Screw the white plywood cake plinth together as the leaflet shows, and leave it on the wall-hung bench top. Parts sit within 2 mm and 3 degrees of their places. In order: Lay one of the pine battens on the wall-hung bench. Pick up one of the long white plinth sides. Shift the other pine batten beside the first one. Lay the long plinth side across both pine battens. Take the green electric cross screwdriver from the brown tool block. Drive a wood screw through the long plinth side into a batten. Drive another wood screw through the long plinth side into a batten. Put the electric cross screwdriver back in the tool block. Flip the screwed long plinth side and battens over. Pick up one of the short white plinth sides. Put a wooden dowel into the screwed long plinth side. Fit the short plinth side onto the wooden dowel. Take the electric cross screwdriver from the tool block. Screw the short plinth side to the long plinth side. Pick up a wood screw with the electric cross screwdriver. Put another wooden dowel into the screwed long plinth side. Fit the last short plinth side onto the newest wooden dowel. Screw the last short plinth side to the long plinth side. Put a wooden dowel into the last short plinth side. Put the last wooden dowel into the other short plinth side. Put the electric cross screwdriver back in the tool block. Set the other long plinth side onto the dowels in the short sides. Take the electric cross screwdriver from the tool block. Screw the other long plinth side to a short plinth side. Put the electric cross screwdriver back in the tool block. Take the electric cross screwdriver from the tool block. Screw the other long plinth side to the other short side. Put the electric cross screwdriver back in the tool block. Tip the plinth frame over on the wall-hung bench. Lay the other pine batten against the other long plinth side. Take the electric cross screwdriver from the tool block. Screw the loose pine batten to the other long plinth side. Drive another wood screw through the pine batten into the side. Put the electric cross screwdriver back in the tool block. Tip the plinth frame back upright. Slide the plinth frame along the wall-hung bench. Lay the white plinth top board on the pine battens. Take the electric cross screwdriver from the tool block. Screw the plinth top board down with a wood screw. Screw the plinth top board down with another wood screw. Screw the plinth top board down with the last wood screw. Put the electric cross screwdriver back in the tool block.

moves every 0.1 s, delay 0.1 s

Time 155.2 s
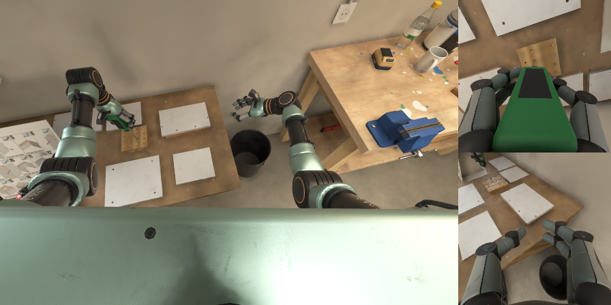C565 R507663377423555532539500592026t500478646i512521646m488521647e554617279 L390666361499600498400499506035t500526645i512473646m488474646e408607284

L501500498500497499500
hold
hold
hold
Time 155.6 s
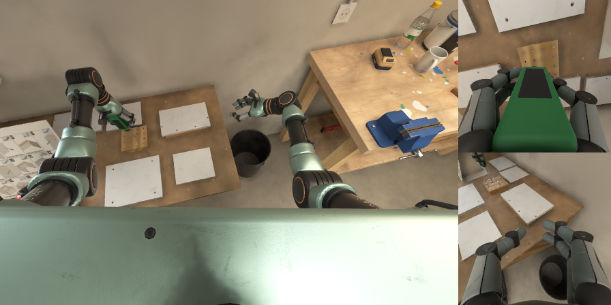C565 R507663377423555533539500592026t500478646i512521646m488521647e554617279 L390666361499600499400499500035t500526645i512473646m488474646e408607284

hold
L501497498
L501493499
L501487499
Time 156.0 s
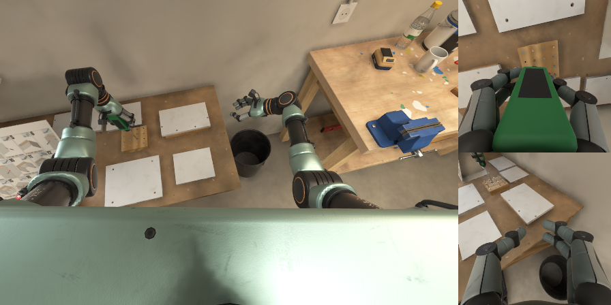C565 R507664377423555532539500592026t500478646i512521646m488521647e555617279 L390666361499600498400499500035t500526645i512473646m488474646e408607283

L501482499
L501480499
L501481499
L501483500501501500500
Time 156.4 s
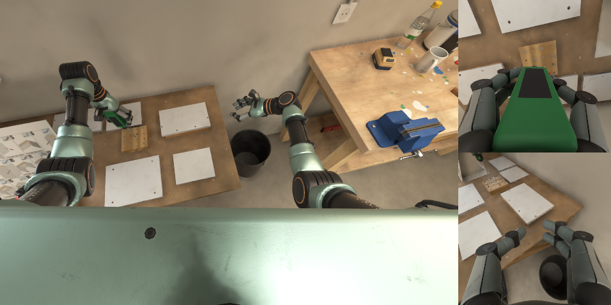C565 R507663377423555532539500592026t500478646i512521646m488521647e555617279 L390660361500600498400500500035t500526645i512473646m488474646e407606283

L501487499
L501490499
L501492499
L501494499
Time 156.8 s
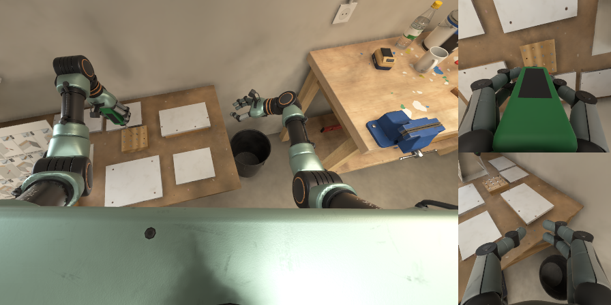C565 R507664377423555532539500592026t500478646i512521646m488521647e555617279 L391656361500600499400500501035t500526645i512473646m488474646e406606283

hold
hold
L500498501500497500500
L499499504500494500500
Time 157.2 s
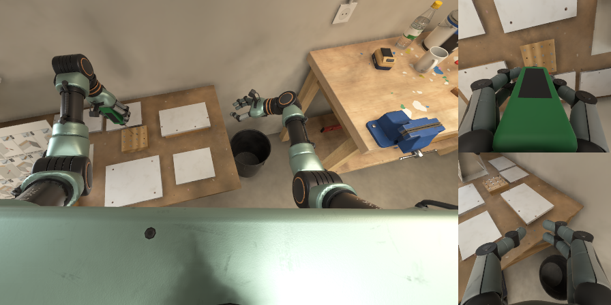C565 R507663377423555532539500592026t500478646i512521646m488521647e555617279 L390655361500600499400500501035t500526645i512473646m488474646e406605283

L499500509500491500500
L499500511500488500500
L500499511500488500500
L500499509500490501500
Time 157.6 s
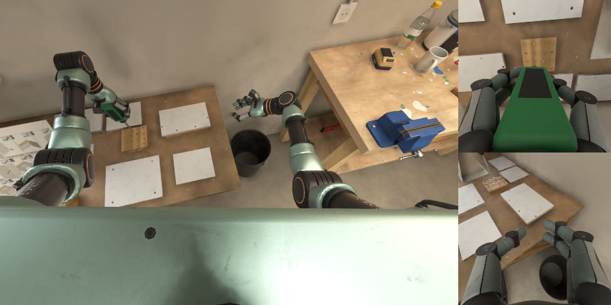C565 R507664377423555532539500592026t500478646i512521646m488521647e555617279 L389656366500600498401500484035t500526645i512473646m488474646e408602289

L500499506500493501500t500458476i500534487m500536484
L499498503501496500500
L500497500501498500500
hold
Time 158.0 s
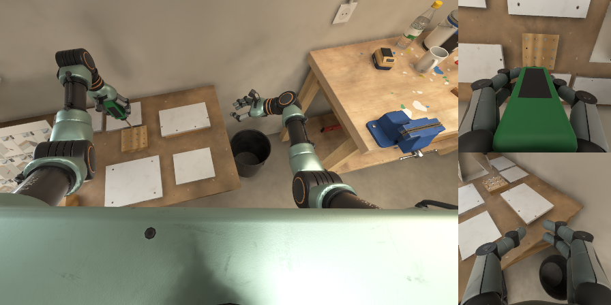C565 R507664377423555532539500592026t500478646i512521646m488521647e554617279 L389657368500600499403500477035t500526645i512473646m488474646e408600291

hold
hold
hold
L501501499
L500505498
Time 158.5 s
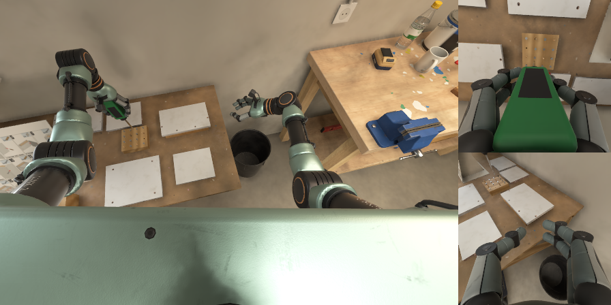C565 R507664377423555532539500592026t500478646i512521646m488521647e555617279 L389657368500600499403500477035t500526645i512473646m488474646e409601291

L500509497
L500511497
L500511497
L501508498
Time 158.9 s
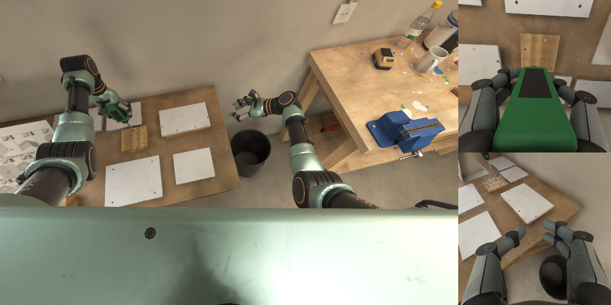C565 R507663377423555532539500592026t500478646i512521646m488521647e555617279 L388662368500600499403500477035t500526645i512473646m488474646e409601291

L501506498
L501503499
hold
hold
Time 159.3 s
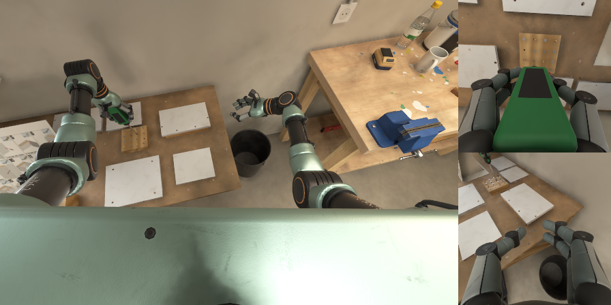C565 R507663377423555532539500592026t500478646i512521646m488521647e555617279 L388665367500600499403500477035t500526645i512473646m488474646e409601291

hold
L501498498
L501499498
L501499498
L502499499
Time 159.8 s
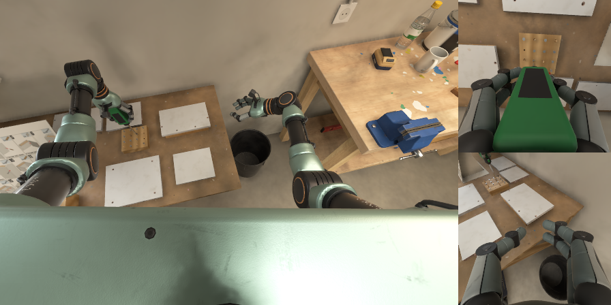C565 R507663377423555532539500592026t500478646i512521646m488521647e555617279 L388666367500600499403500477035t500526645i512473646m488474646e409601291

L501500499500504500500
L501499498500512500500
L501498498500517500500
L500498498501519500500
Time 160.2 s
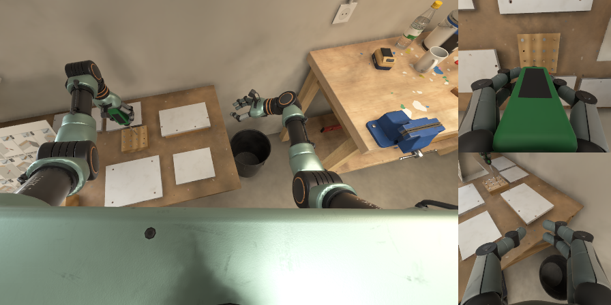C565 R507664377423555532539500592026t500478646i512521646m488521647e555617279 L388666367500600499401500488035t500526645i512473646m488474646e410601291

L500498499501519500500
L500499499500519500500
L501499499500518500500
L501499499500519500500
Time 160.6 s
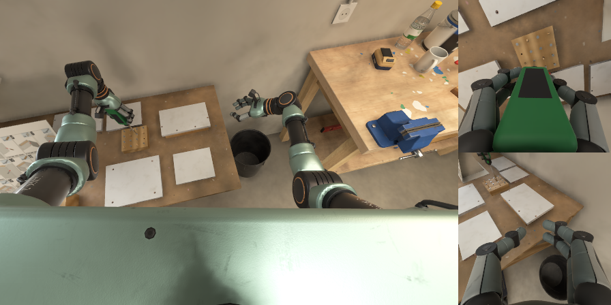C565 R507663377423555532539500592026t500478646i512521646m488521647e554617279 L388666368500600499402500519035t500526645i512473646m488474646e409601291

L501499498500515501500
hold
hold
L501499499500500500500
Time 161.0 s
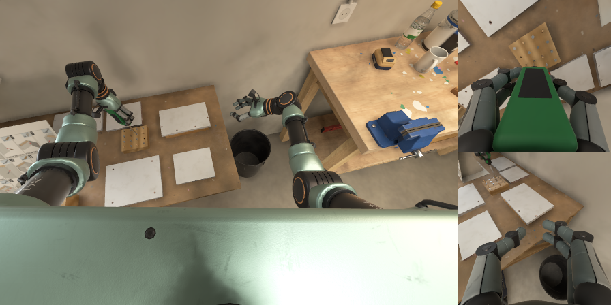C565 R507663377423555532539500592026t500478646i512521646m488521647e554617279 L388666368499600499405499532035t500526645i512473646m488474646e410601291

hold
hold
hold
hold
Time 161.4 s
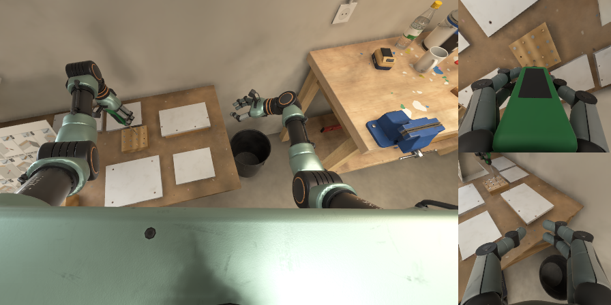C565 R507664377423555532539500592026t500478646i512521646m488521647e554617279 L388666368499600499405499532035t500526645i512473646m488474646e410601291

L500496498
L500492498
L500486499
L501482499
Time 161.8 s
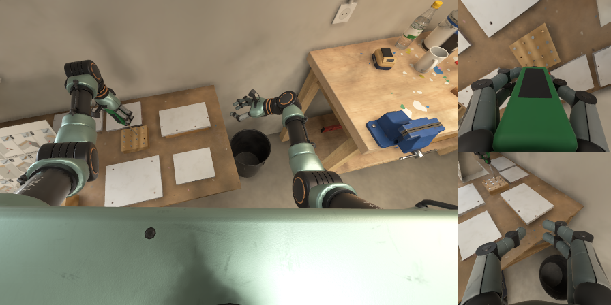C565 R507663377423555532539500592026t500478646i512521646m488521647e555617279 L388665367499600499405500532035t500526645i512473646m488474646e410601291

L501480499
L501481499
L501483499
L501486499
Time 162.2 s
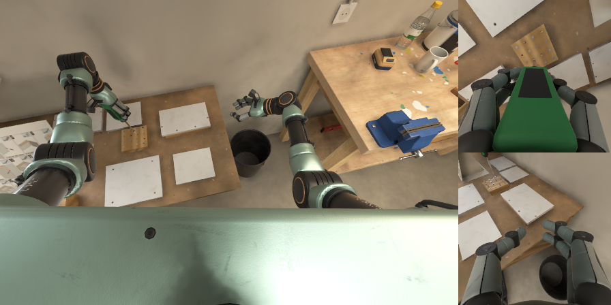C565 R507663377423555532539500592026t500478646i512521646m488521647e555617279 L388658368499600499405499532035t500526645i512473646m488474646e408601291

L500489499
L501492499
L501495498
hold
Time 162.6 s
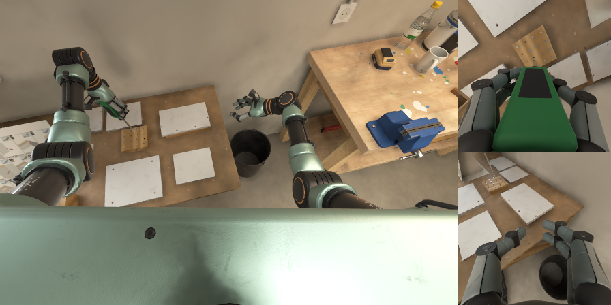C565 R507664377423555532539500592026t500478646i512521646m488521647e555617279 L388655368499600499405500532035t500526645i512473646m488474646e408601290

hold
hold
L509496501500498500500
L518495504500496500500
L528493508499495500500
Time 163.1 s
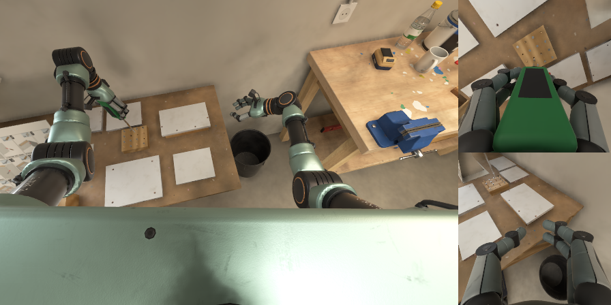C565 R507663377423555532539500592026t500478646i512521646m488521647e555617279 L390655368499600499405500530035t500526645i512473646m488474646e410601291

L536492510499493500500
L543490511499492500500
L547489511500492500500
L549488511500492500500
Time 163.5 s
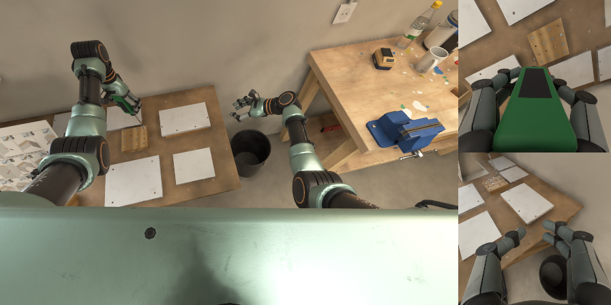C565 R507664377423555532539500592026t500478646i512521646m488521647e555617279 L405652373500600497402500520035t500526645i512473646m488474646e420601296

L550488510500492500500
L550488506499491501500
L552491504498489502500
L550495501499487503500
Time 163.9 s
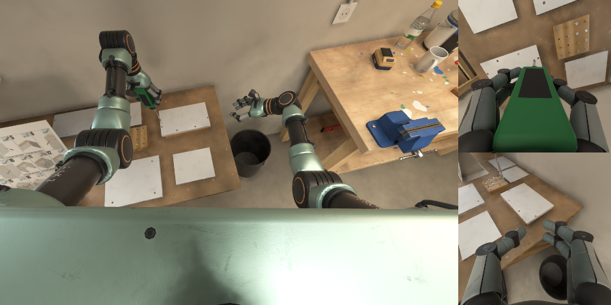C565 R507664377423555532539500592026t500478646i512521646m488521647e554617279 L426648377499600496400499507035t500526645i512473646m488474646e433600300

L547501498499486503500
L540505496500488502500
L535506498501490501500
L530507498502491499500
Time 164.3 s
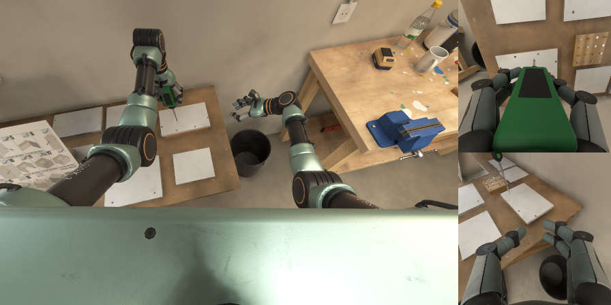C565 R506664377423555532539500592026t500478646i512521646m488521647e554617279 L445650377496600495401495488035t500526645i512473646m488474646e445601300

L525506499502493498500
L520504500502495498500
L517501500502496498500
L512500500
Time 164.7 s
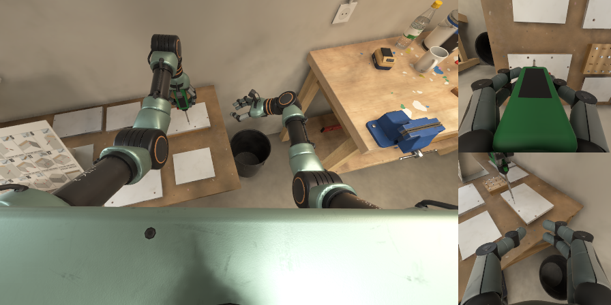C565 R506664377423555532539500592026t500478646i512521646m488521647e554617279 L454653377498600497402498479035t500526645i512473646m488474646e449601299

L508500499501499499500
L504499499
hold
hold
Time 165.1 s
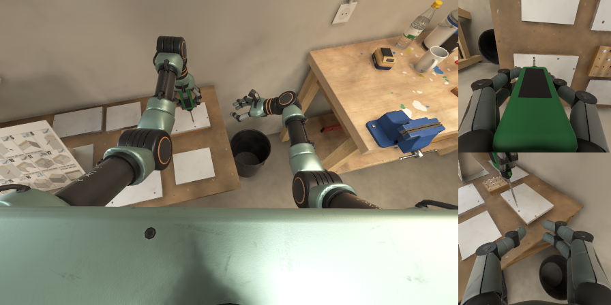C565 R506664377423555532539500592026t500478646i512521646m488521647e554617279 L458654378500600498403499477035t500526645i512473646m488474646e451601299

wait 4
L499498498
hold
hold
hold
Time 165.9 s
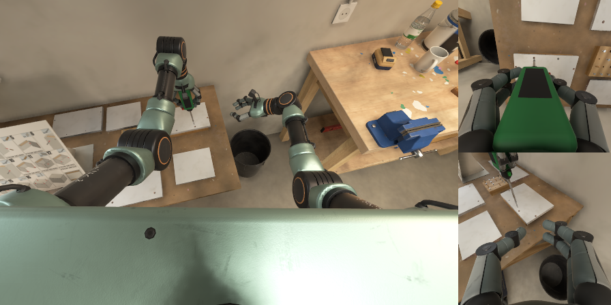C565 R506664377423555532539500592026t500478646i512521646m488521647e554617279 L458654378500600498403499477035t500526645i512473646m488474646e451601299

L500499499
L500500499
L499501499
L499502499
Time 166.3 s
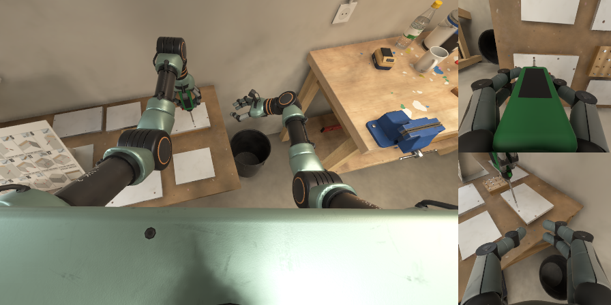C565 R506664377423555532539500592026t500478646i512521646m488521647e554617279 L458654378500600498403499477035t500526645i512473646m488474646e451601299

L499501499
L500500499
hold
hold
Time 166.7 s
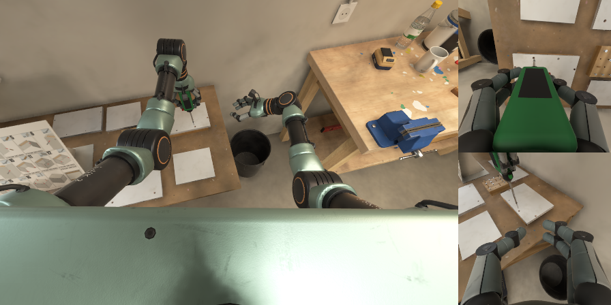C565 R507664377423555532539500592026t500478646i512521646m488521647e554617279 L457656378500600498403499477035t500526645i512473646m488474646e451601299

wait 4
L501499499
L501500499
L501501499
L501502499
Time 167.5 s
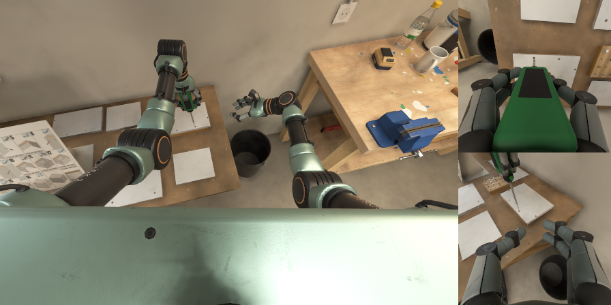C565 R506664377423555532539500592026t500478646i512521646m488521647e554617279 L458656378500600498403499477035t500526645i512473646m488474646e451601299

L500503499
L500502498
L500502498
L500503498
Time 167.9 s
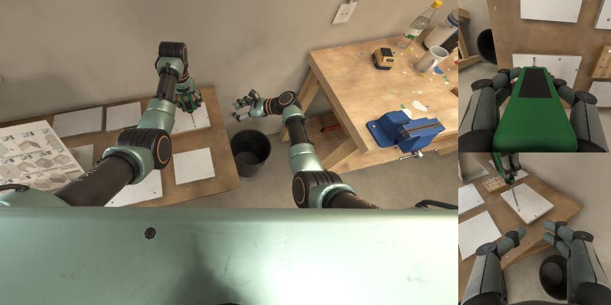C565 R506664377423555532539500592026t500478646i512521646m488521647e554617279 L458658378500600498403499477035t500526645i512473646m488474646e451601299

L500503499
L500502499
L500502499
L500502498
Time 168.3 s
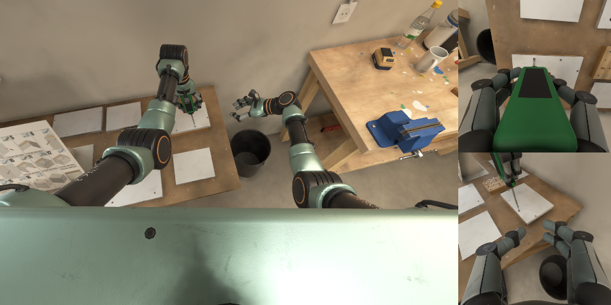C565 R506664377423555532539500592026t500478646i512521646m488521647e554617279 L458660378500600498403499477035t500526645i512473646m488474646e451601299

L500502498
L500502498
L500502499
L500502498
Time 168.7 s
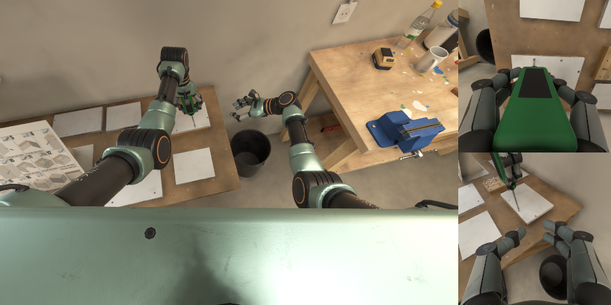C565 R506663377423555532539500592026t500478646i512521646m488521647e554617279 L458662378500600498403499477035t500526645i512473646m488474646e451601299

L499502498
L500498499
hold
hold
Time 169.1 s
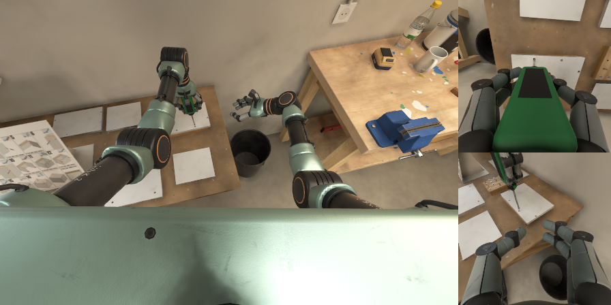C565 R506663377423554533539500592026t500478646i512521646m488521647e554617279 L458662379500600498403499477035t500526645i512473646m488474646e450600300

hold
hold
hold
Li500534485
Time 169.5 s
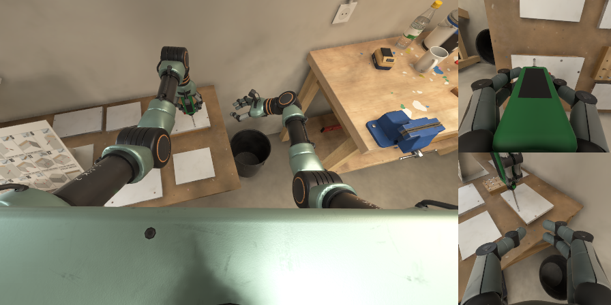C565 R506663377423555532539500592026t500478646i512521646m488521647e554617279 L458662379500600498403499477035t500526645i512473646m488474646e451600300

L500500498
L500502498
L500504498
hold
L500505499
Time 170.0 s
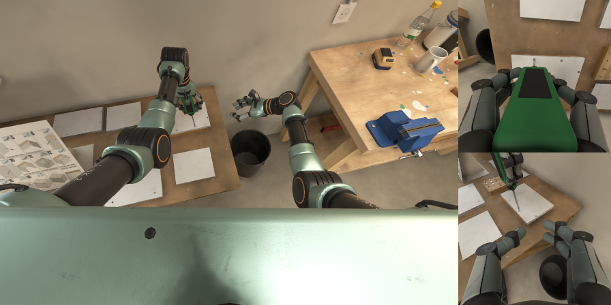C565 R506663377423554533539500592026t500478646i512521646m488521647e554617280 L458662379500600499403499477035t500526645i512474646m488474646e450600301

L499505499
hold
L499505498
L500506498
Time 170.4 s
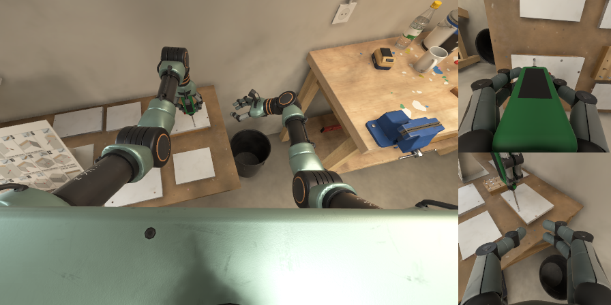C565 R506663377423554533539500592026t500478646i512521646m488521647e554617280 L458662379500600498403499477035t500526645i512474646m488474646e450600301

hold
L500505498
hold
hold
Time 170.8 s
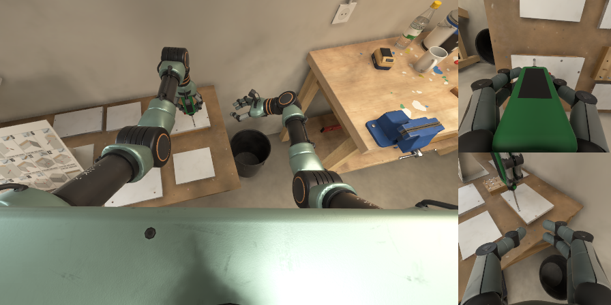C565 R506663377423554533539500592026t500478646i512521646m488521647e554617280 L458663379499600498403499477035t500526645i512474646m488474646e450600301

L500505498
hold
hold
hold
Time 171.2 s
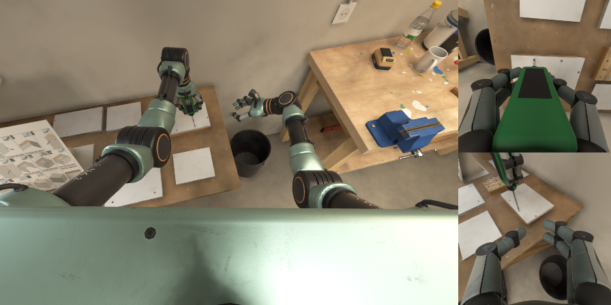C565 R506663377423554533539500592026t500478646i512521646m488521647e554617280 L458663379499600498403499477035t500526645i512474646m488474646e450600301

hold
hold
L500505499
L500506499
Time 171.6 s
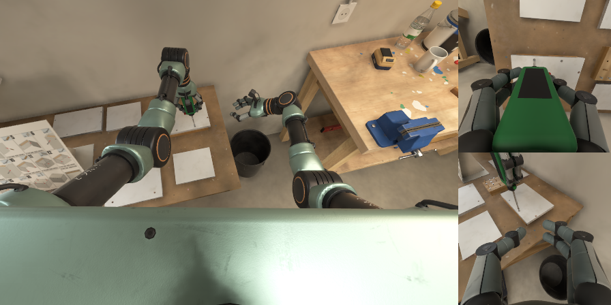C565 R506663377423554533539500592026t500478646i512521646m488521647e554617280 L458663379499600498403499477035t500526645i512474646m488474646e450600301

L499507498
hold
hold
hold
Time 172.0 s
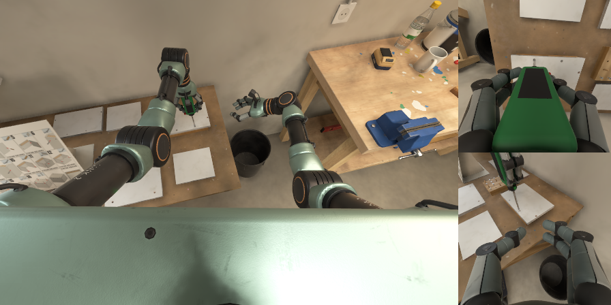C565 R506663377423554533539500592026t500478646i512521646m488521647e554617280 L458663379499600498403499477035t500526645i512474646m488474646e450600301

L500507498
hold
L500507498
hold
